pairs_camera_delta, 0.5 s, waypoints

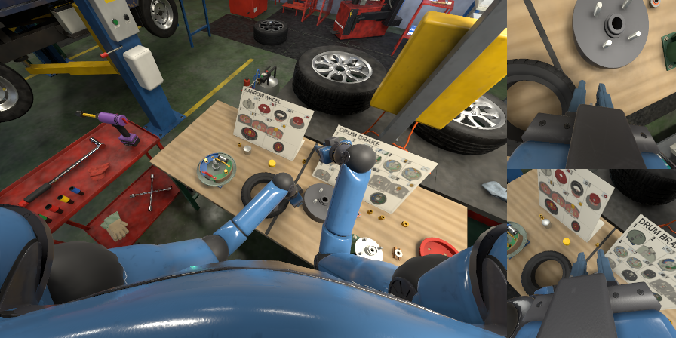R 257 -80 687, -6 -24 97, 94 -34 -2, 23. L 194 145 827, 40 43 81, 45 68 -58, 23. Base. Camera 892, 0 -53 -85

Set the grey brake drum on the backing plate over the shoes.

R: position x=+79 y=+91 z=+90 rotation rx=-12.7 ry=-1.7 rz=-9.5 | L: position x=+98 y=-18 z=+9 rotation rx=+8.5 ry=+11.4 rz=+11.8 | base forward=+0 left=+0 turn_left=+0.0
